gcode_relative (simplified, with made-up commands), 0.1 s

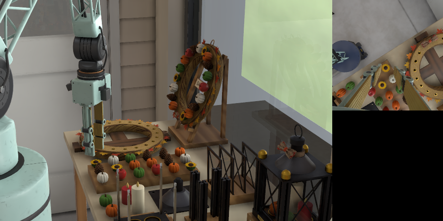R 573 -351 105, -1 0 -100, 76 -65 -1, 49. Base. Camera -1123 -54 858, 89 -29 -35, -31 -95 1

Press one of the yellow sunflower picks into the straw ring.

G91 G1 X0.7 Y-0.2 Z-2.4 A-0.3 B0.1 C-0.9 S48.8
